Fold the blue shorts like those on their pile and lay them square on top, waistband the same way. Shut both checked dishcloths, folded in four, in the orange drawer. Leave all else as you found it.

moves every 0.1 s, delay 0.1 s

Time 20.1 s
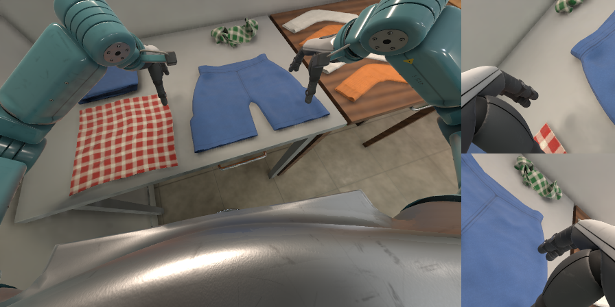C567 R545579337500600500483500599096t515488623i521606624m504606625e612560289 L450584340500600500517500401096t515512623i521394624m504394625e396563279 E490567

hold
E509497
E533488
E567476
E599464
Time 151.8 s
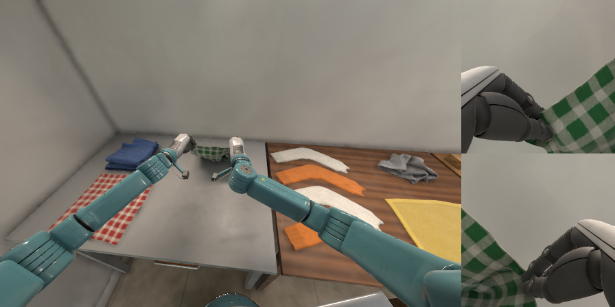C543 R501611371499574567499433574000t515543625i522552626m504546625e566600287 L456610376521574564482567428000t514454625i522448626m505448626e403590268 E491543

R499524473 L496524473e496519472
R499524473 L496523472e497518472
R499522474 L496523472e498516472
R499521474 L495521473
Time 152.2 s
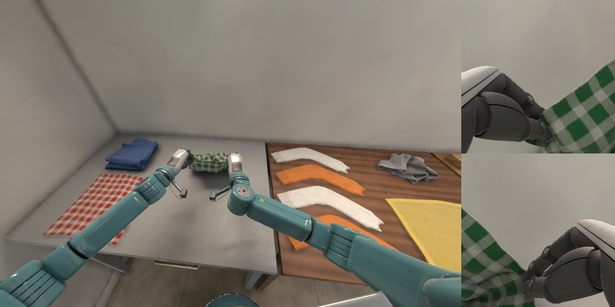C543 R500621359499574567499433574000t515543625i522552626m504546625e568607278 L455621363521574564482567428000t514454625i522448626m505448626e401600254 E491543

R499520474 L495519474
R499518474 L496518474
R499516475 L496516475
R499515476 L496515476
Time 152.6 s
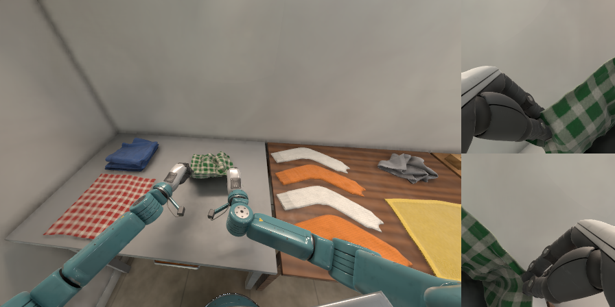C543 R499629348499574567499433574000t515543625i522552626m504546625e568610271 L454629353521574564482567428000t514454625i522448626m505448626e401605243 E491543

R499513478e502505489 L496513477
R500512479e502504490 L496512479
R500511482e501503490 L497511482
R500510485e501503491 L497509484
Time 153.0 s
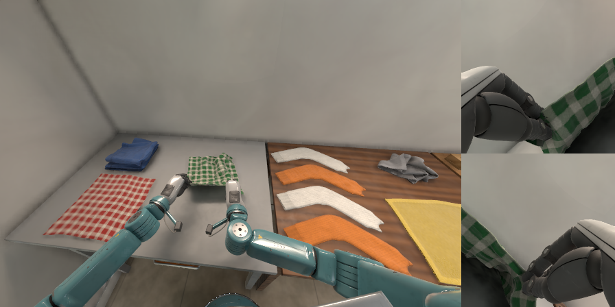C543 R498633340499574567500433574000t515543625i522552626m504546625e569612267 L453633345521574564482567428000t514454625i522448626m505448626e401607236 E491543

R501506491 L498505490
hold
hold
hold
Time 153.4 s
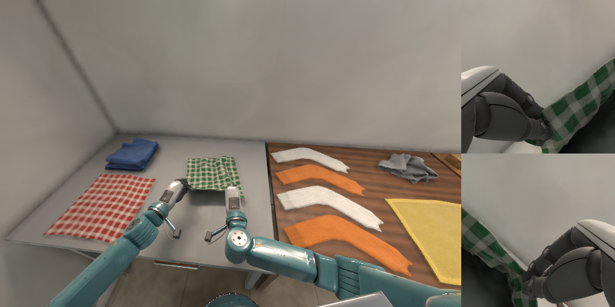C543 R497635337499574567500433574000t515543625i522552626m504546625e569613265 L453635342521574564482567428000t514454625i522448626m505448626e402608231 E491543

R501502498499501500500 L499502499499500500500
R501504496498502500500 L499504499498500500500
R502505494497502500500 L499505499498501500500
R502506493497503499500 L500506499497502501500
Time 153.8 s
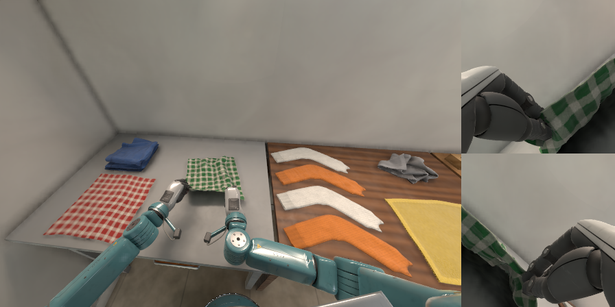C543 R498636335500576565501435576000t515543625i522552626m504546625e568613264 L453636341521575562481566427000t514454625i522448626m505448626e401608232 E491543

R501506492497503500500 L500506499497502501500
R501507492497503500500 L500506500497501501500
R502507492496503500500 L501507499497501501500
R502507492496503500500 L501507499497502501500
